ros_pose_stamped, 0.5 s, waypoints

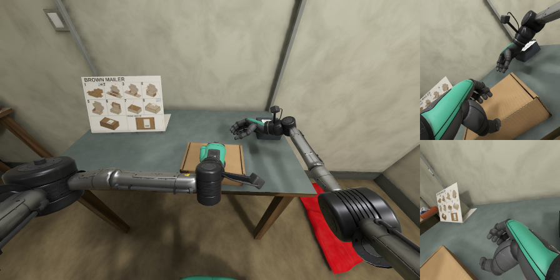R 664 -88 890, -22 84 -50, 97 25 0, 43, tips 15 18 124, 21 76 125, 4 77 125, -12 76 122, -28 77 109. L 467 -7 912, 38 0 -93, -92 6 -38, 53, tips 15 -15 124, 21 -82 125, 4 -84 125, -12 -81 122, -27 -82 110. Base. Camera 145 4 1299, 75 4 -66, 4 -100 -1
right_pose: {position: {x: 0.6644, y: -0.0882, z: 0.8901}, orientation: {x: -0.532, y: -0.684, z: -0.304, w: 0.396}}
right_gripper: {position: 0.0434}
right_thumb: {thumb_x: 0.0154, thumb_y: 0.0179, thumb_z: 0.1243}
right_index: {index_x: 0.0206, index_y: 0.0756, index_z: 0.1252}
right_middle: {middle_x: 0.0037, middle_y: 0.0769, middle_z: 0.1250}
right_ring: {ring_x: -0.0124, ring_y: 0.0755, ring_z: 0.1215}
right_little: {little_x: -0.0276, little_y: 0.0774, little_z: 0.1092}
left_pose: {position: {x: 0.4666, y: -0.0069, z: 0.9123}, orientation: {x: -0.672, y: 0.715, z: -0.132, w: 0.141}}
left_gripper: {position: 0.0528}
left_thumb: {thumb_x: 0.0152, thumb_y: -0.0151, thumb_z: 0.1244}
left_index: {index_x: 0.0210, index_y: -0.0820, index_z: 0.1251}
left_middle: {middle_x: 0.0043, middle_y: -0.0838, middle_z: 0.1251}
left_ring: {ring_x: -0.0122, ring_y: -0.0807, ring_z: 0.1221}
left_little: {little_x: -0.0271, little_y: -0.0819, little_z: 0.1096}
base: {forward: 0.0000, left: 0.0000, turn_left: 0.000}

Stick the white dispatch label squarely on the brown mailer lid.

right_pose: {position: {x: 0.6650, y: -0.0992, z: 0.8967}, orientation: {x: -0.531, y: -0.685, z: -0.304, w: 0.396}}
right_gripper: {position: 0.0368}
right_thumb: {thumb_x: 0.0154, thumb_y: 0.0211, thumb_z: 0.1240}
right_index: {index_x: 0.0206, index_y: 0.0721, index_z: 0.1250}
right_middle: {middle_x: 0.0038, middle_y: 0.0726, middle_z: 0.1258}
right_ring: {ring_x: -0.0124, ring_y: 0.0733, ring_z: 0.1215}
right_little: {little_x: -0.0276, little_y: 0.0753, little_z: 0.1093}
left_pose: {position: {x: 0.4671, y: -0.0087, z: 0.9215}, orientation: {x: -0.670, y: 0.718, z: -0.128, w: 0.139}}
left_gripper: {position: 0.0328}
left_thumb: {thumb_x: 0.0152, thumb_y: -0.0227, thumb_z: 0.1235}
left_index: {index_x: 0.0209, index_y: -0.0728, index_z: 0.1251}
left_middle: {middle_x: 0.0044, middle_y: -0.0748, middle_z: 0.1252}
left_ring: {ring_x: -0.0122, ring_y: -0.0707, ring_z: 0.1212}
left_little: {little_x: -0.0270, little_y: -0.0723, little_z: 0.1097}
